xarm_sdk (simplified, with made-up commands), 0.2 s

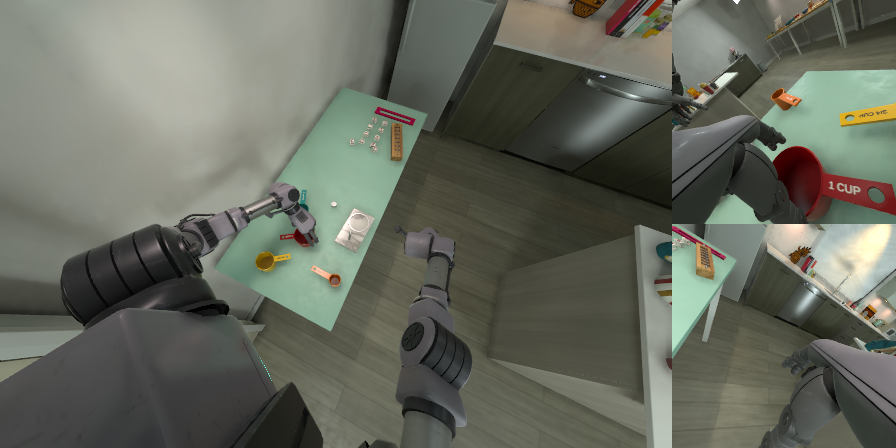R 617 88 134, 0 0 -100, 100 0 0, 96, tips 15 -12 123, 26 105 124, 5 106 125, -16 106 122, -40 102 103. L 291 408 63, 0 0 -100, -18 98 0, 96, tips 15 12 123, 26 -105 124, 5 -106 125, -11 -40 67, -27 -37 60. Base. Camera 195 48 956, 24 33 -92, 81 -59 0
right.set_servo_cartesian([616.5, 88.3, 133.6, 180.0, 0.0, 90.0])
right.set_gripper_position(850)
right.move_thumb(15.0, -12.0, 123.1)
right.move_index(25.9, 105.4, 124.4)
right.move_middle(5.0, 106.3, 125.3)
right.move_ring(-16.1, 106.2, 121.7)
right.move_little(-39.7, 102.0, 103.2)
left.set_servo_cartesian([291.0, 408.3, 62.8, -180.0, -0.1, -169.5])
left.set_gripper_position(850)
left.move_thumb(15.0, 12.3, 123.0)
left.move_index(25.9, -105.4, 124.4)
left.move_middle(5.0, -106.2, 125.3)
left.move_ring(-11.3, -39.9, 66.5)
left.move_little(-27.0, -37.5, 59.6)
base.move(0.0, 0.0, 0.0)

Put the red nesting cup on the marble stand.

right.set_servo_cartesian([616.5, 88.9, 133.7, 180.0, 0.0, 90.0])
left.set_servo_cartesian([291.1, 408.3, 53.8, -180.1, -0.1, -169.3])
left.move_thumb(15.0, 11.9, 123.1)
left.move_ring(-11.1, -39.9, 66.4)
left.move_little(-26.7, -37.5, 59.5)
base.move(0.0, 0.1, 0.0)
